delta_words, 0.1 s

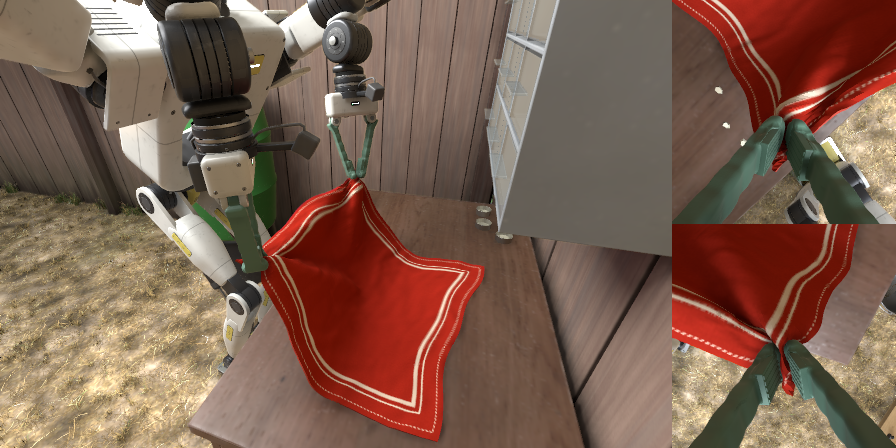R -122 275 369, 4 100 -2, 18 -3 -98, 2. L 34 274 670, 5 98 -20, -96 -1 -29, 2. Camera 463, -2 51 86, 100 3 0

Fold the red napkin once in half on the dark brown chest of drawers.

R right 1 up 50 near 1 tipnear 1 tipright 1 close 2 L right 2 up 52 near 1 tipnear 2 tipright 1 open 4
